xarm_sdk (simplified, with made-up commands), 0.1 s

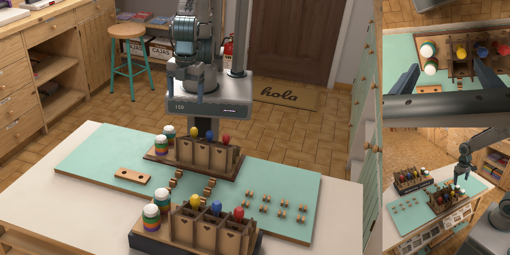R 392 -7 1022, 1 -1 -100, 23 97 -1, 90. Base. Camera 1424 162 1592, -83 -12 -55, -14 99 0
arm.set_servo_cartesian([391.5, -6.6, 1021.7, -179.7, 0.4, 166.5])
arm.set_gripper_position(695)
base.move(0.0, 0.0, 0.0)

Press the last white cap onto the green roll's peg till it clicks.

arm.set_servo_cartesian([390.8, -5.4, 1021.6, -179.8, 0.2, 166.5])
